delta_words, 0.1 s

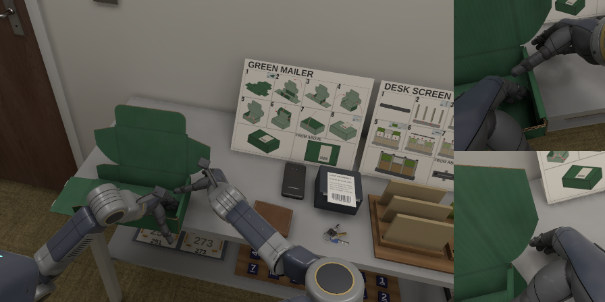R -43 773 687, -68 65 35, 52 10 85, 96, tips 38 -21 118, 21 104 125, 4 106 126, -12 107 122, -28 105 102. L -92 786 565, 49 86 -9, -3 -9 -100, 96, tips 15 12 123, 21 -103 125, 4 -106 126, -12 -106 122, -28 -104 102. Base. Camera 1568, 4 68 73, 100 -6 0

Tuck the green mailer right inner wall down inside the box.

R left 3 down 29 near 3 tipnear 1 cw 2 tipleft 1 close 1t456529505i500501499m500500500r500500500l500500500 L right 1 down 5 away 1 tipnear 1 close 1t500500500i500499499m500500500r499505502l500500500 B500500500
